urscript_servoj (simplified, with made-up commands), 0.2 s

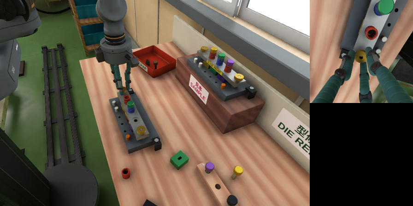R joints -21 31 40 139 -17 1 -148, 451 8 89, 0 0 -100, -44 -90 0, 27. Torso joints 863. Base. Camera 336 -571 580, 28 65 -70, 92 -39 1
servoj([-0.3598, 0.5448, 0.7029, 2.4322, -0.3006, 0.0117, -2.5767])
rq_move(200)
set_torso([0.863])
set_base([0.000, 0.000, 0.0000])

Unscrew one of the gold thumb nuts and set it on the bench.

servoj([-0.3428, 0.5152, 0.6867, 2.4445, -0.2802, 0.0093, -2.5662])
rq_move(212)
